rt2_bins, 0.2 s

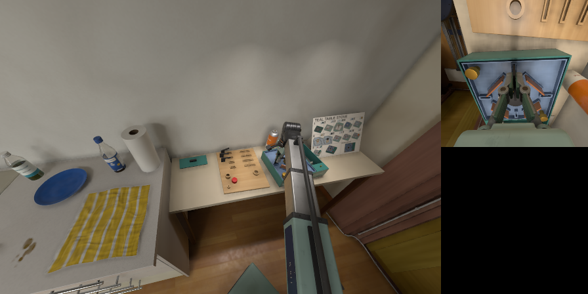R 660 425 114, 0 0 -100, 45 89 0, 4. Base. Camera 10 230 789, 48 53 -70, 74 -67 0

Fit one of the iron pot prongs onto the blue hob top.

0 128 128 125 127 128 128 255 128 128 128
